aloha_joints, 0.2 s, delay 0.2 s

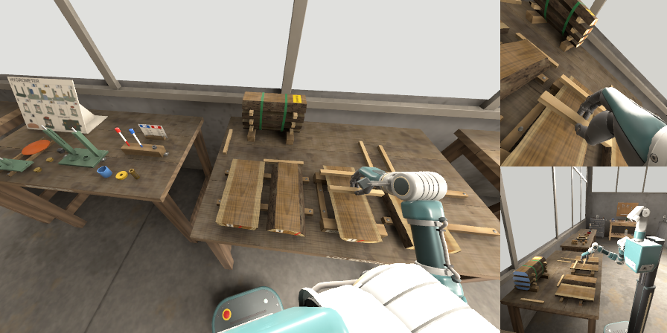R joints -25 34 48 121 44 -79 3, 343 -487 125, 4 -3 -100, 94 -33 4, 13, tips 15 33 124, 23 61 125, 6 61 125, -10 43 56, -22 42 51. Torso joints 732. Base. Head -15 50. Camera 125 -26 649, 62 -16 -77, -26 -97 0
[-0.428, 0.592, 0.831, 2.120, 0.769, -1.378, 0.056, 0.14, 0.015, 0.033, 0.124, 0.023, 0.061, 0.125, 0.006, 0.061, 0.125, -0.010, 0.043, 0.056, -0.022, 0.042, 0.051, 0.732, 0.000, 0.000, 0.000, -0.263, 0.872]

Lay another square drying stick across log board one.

[-0.629, 0.358, 0.956, 2.314, 0.784, -1.340, -0.005, 0.00, 0.017, 0.049, 0.118, 0.023, 0.053, 0.122, 0.006, 0.053, 0.121, -0.010, 0.043, 0.056, -0.021, 0.042, 0.051, 0.732, 0.000, 0.000, 0.000, -0.261, 0.872]
